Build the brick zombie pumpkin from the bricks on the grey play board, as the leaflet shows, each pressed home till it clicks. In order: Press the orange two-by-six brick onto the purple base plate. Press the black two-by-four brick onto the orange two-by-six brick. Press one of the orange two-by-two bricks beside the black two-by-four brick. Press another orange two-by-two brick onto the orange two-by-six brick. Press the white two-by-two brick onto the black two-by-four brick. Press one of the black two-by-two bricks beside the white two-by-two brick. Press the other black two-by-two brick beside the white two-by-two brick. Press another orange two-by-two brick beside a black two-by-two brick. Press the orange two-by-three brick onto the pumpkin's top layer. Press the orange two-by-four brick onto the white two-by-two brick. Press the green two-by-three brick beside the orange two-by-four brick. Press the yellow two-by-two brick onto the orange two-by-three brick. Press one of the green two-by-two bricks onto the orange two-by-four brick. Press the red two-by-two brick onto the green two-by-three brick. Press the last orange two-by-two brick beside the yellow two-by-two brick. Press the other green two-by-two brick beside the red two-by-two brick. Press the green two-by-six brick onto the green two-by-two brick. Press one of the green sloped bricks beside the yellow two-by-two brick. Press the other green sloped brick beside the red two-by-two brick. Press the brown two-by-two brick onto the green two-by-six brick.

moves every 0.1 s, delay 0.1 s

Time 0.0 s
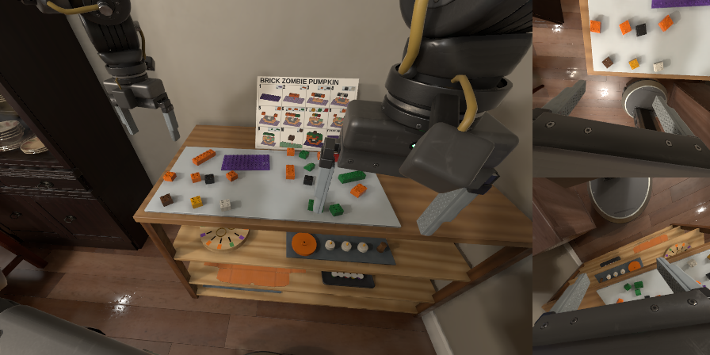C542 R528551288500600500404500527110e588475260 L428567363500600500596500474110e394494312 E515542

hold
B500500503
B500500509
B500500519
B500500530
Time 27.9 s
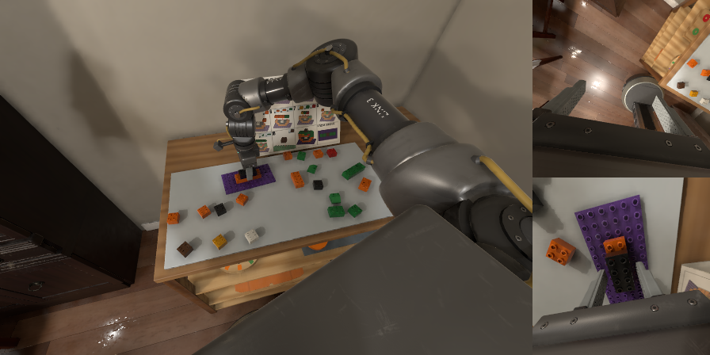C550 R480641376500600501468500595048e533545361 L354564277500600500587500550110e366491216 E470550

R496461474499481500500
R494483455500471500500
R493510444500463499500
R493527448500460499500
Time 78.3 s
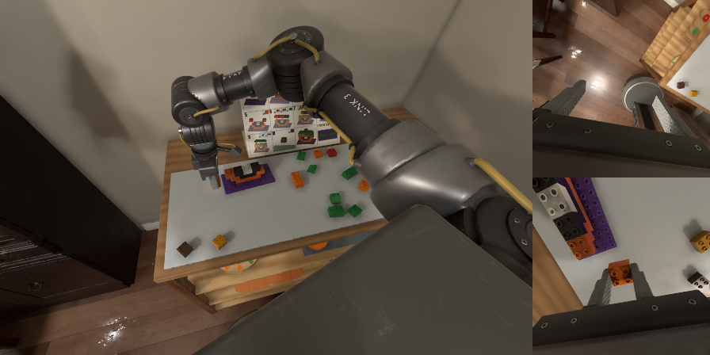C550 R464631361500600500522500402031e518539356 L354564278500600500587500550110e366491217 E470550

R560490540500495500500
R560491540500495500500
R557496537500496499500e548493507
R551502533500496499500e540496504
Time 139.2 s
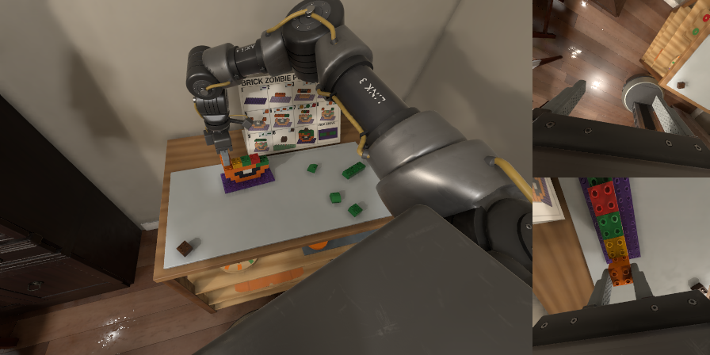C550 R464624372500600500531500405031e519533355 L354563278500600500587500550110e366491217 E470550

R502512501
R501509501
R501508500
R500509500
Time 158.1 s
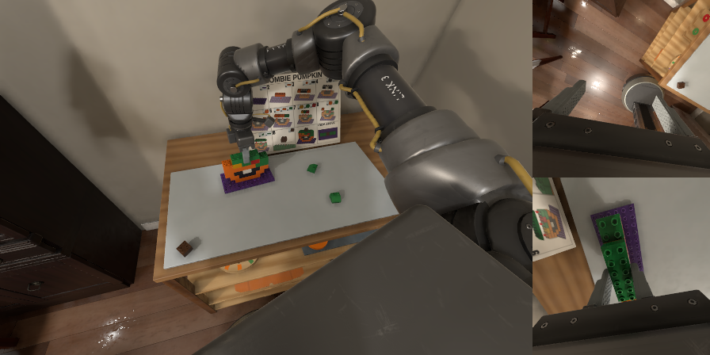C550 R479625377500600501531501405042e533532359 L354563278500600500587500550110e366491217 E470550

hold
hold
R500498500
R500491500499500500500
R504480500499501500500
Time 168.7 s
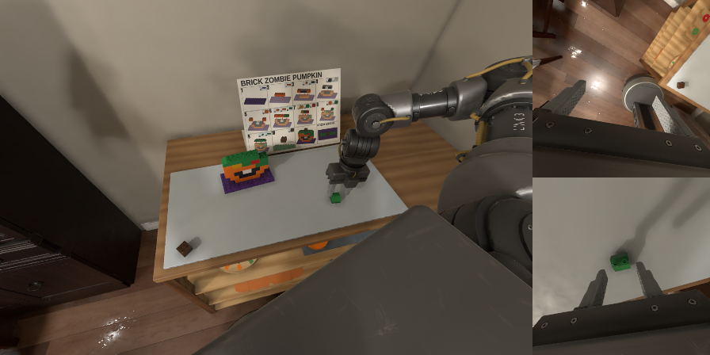C550 R558643352500600500599500511048e611547340 L354563278500600500587500550110e366491217 E470550

hold
hold
R500509500
R499518500500499500500
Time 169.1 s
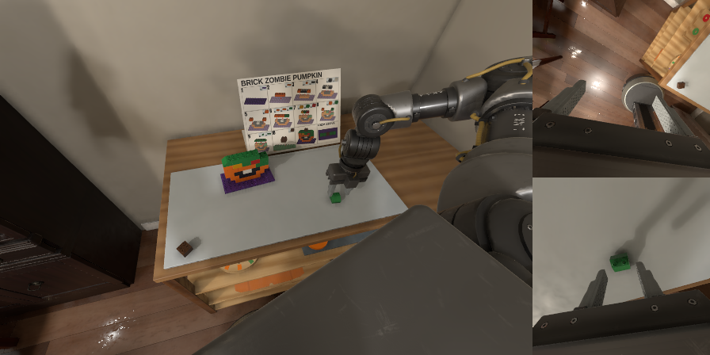C550 R558643352500600500599500510048e611547341 L354563278500600500587500550110e366491217 E470550

R499522500e497514504
R499517500500499500500
R500510500
hold
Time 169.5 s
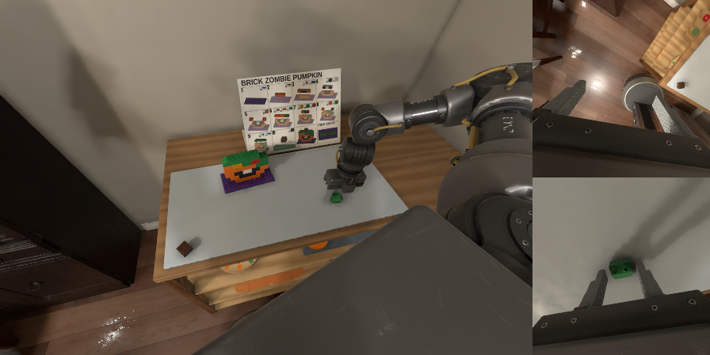C550 R558650351500600500599500512048e610551342 L354563277500600500587500550110e366491216 E470550

hold
hold
hold
R500500499500500500460
R500500499500500500460
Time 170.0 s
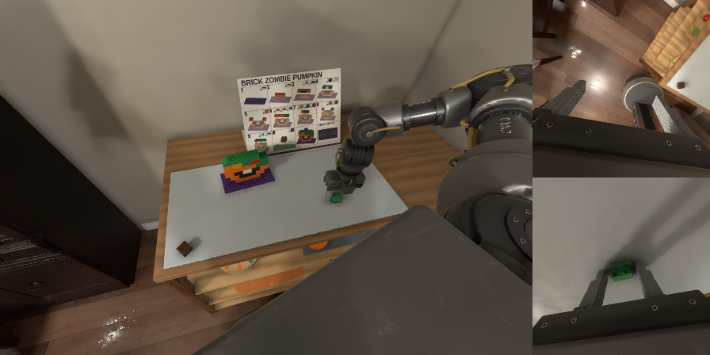C550 R558650352500600500599500512048e610551342 L354563278500600500587500550110e366491217 E470550

R500500500500500500460
R500500500500500500462
hold
hold
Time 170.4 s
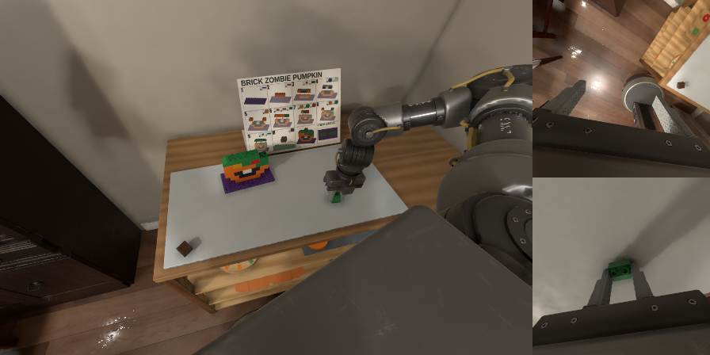C550 R558650352500600500599500512031e610551342 L354563278500600500587500550110e366491217 E470550

R500496500
R499489501
R489480505500496500500
R474472512500490500500
R459468519500478500500
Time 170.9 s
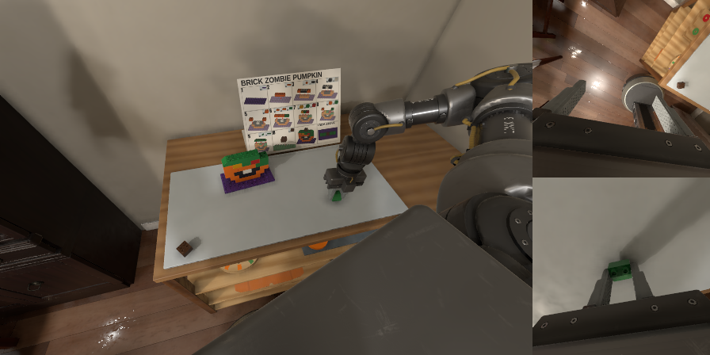C550 R555645353500600500599500515031e607549344 L354563278500600500587500550110e366491217 E470550

R450469524500467500500
R446472526499458500500e449476526
R445474526500455500500
R445474526500455500500
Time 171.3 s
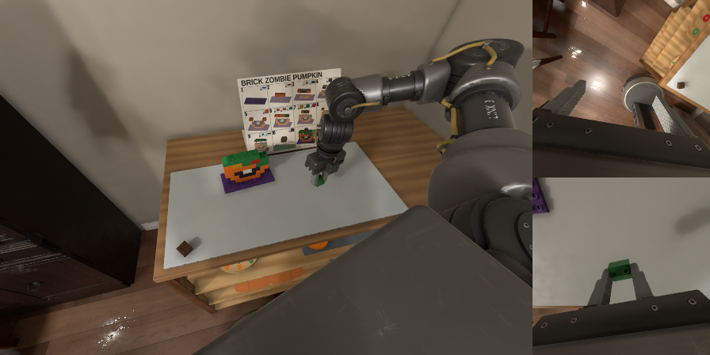C550 R536633362500600499582500557031e589539354 L354562278500600500587500550110e366491217 E470550

R444473526501455500500
R444474526500455500500
R444473527500455500500
R446476526500455500500e444477504
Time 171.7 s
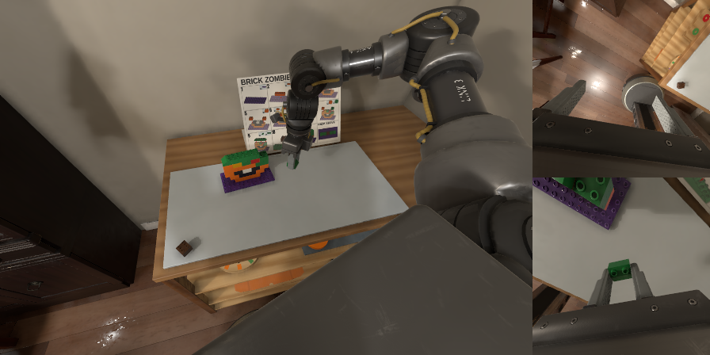C550 R515623372500600500534500594031e567532359 L354562278500600500587500550110e366491217 E470550

R451480524501455501500
R461488519501460501500
R475498512501471500500
R488504506500483500500
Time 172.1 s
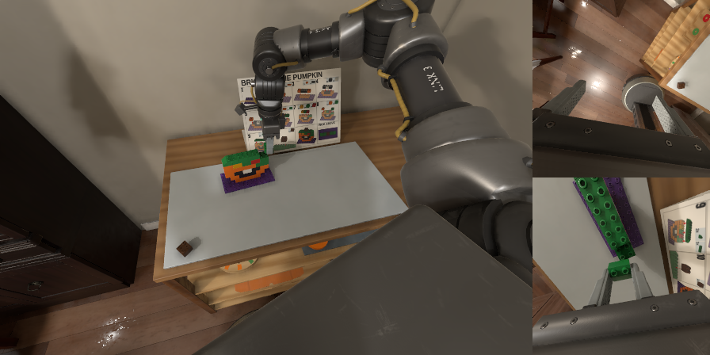C550 R496617382500600500475500597031e550527359 L354563278500600500587500550110e366491217 E470550

hold
hold
hold
hold
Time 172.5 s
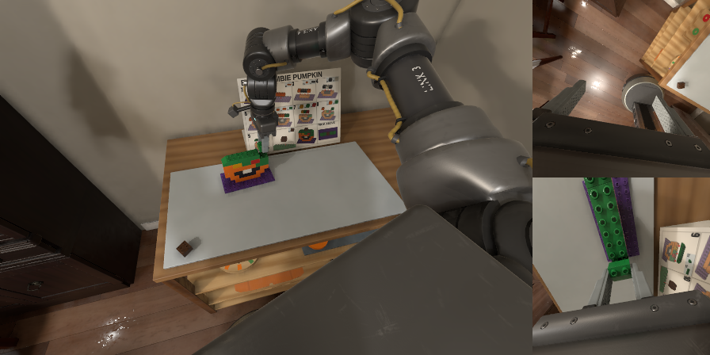C550 R495618382500600500469500595031e548527359 L354563278500600500587500550110e366491217 E470550

R499505500
R500510500
R499514499
R499512499
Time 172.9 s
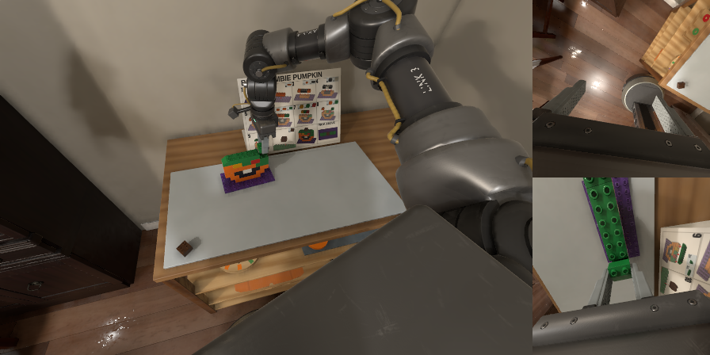C550 R495621382500600500469500595031e548529360 L354563278500600500587500550110e366491217 E470550

R498510499
R499508500
R499509500
R499510500
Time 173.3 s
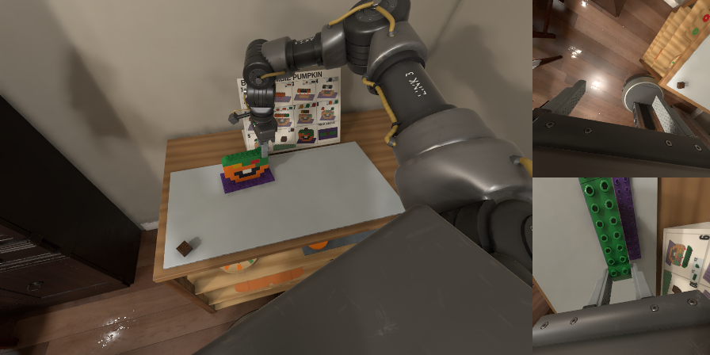C550 R495624382500600500469500595031e547531360 L354563278500600500587500550110e366491217 E470550

R499509499
hold
R499504499
R499501500
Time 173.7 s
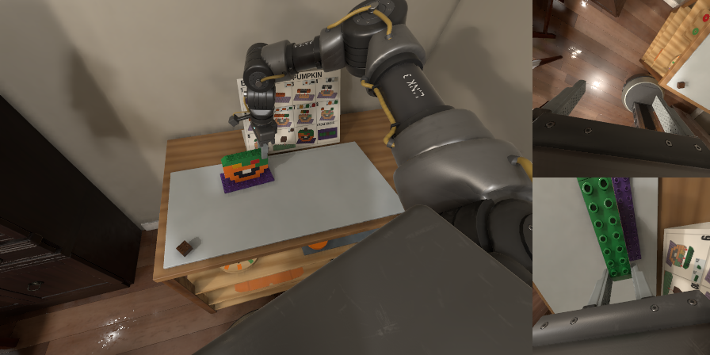C550 R494625382500600500469500595031e546532361 L354563278500600500587500550110e366491217 E470550

hold
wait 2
R500500500
hold
hold
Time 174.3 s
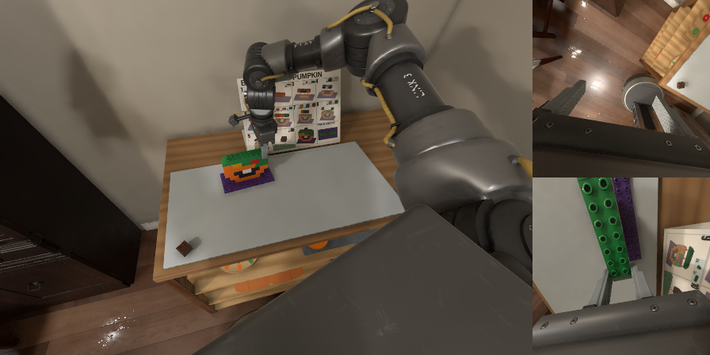C550 R495625382500600500469500595031e547532360 L354563278500600500587500550110e366491217 E470550

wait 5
R500500500500500500517
hold
hold
hold
